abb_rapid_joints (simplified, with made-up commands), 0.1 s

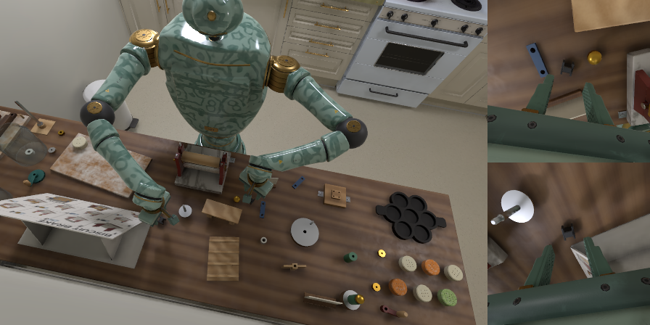R joints 96 13 -103 68 122 -98 7, 556 -88 82, -2 -8 -100, 98 -22 0, 44. L joints 104 52 -112 120 112 -87 66, 404 221 89, -1 -2 -100, -46 -89 2, 44. Torso joints 341. Base. Camera 804 189 1014, -49 -2 -87, -18 98 8
T_ROB_R: MoveAbsJ [95.9,13.0,-102.9,67.8,122.5,-98.2,7.4], v10, fine, tool0;
T_ROB_R: g_MoveTo 44.5;
T_ROB_L: MoveAbsJ [104.1,51.8,-111.5,120.4,112.3,-87.5,66.3], v10, fine, tool0;
T_ROB_L: g_MoveTo 44.0;
Set_torso [341.3];
Set_base [0.0,0.0,0.0];

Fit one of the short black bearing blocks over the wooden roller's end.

T_ROB_R: MoveAbsJ [93.3,12.5,-103.1,66.5,119.8,-96.1,6.4], v150, fine, tool0;
Set_base [0.1,-0.1,0.0];
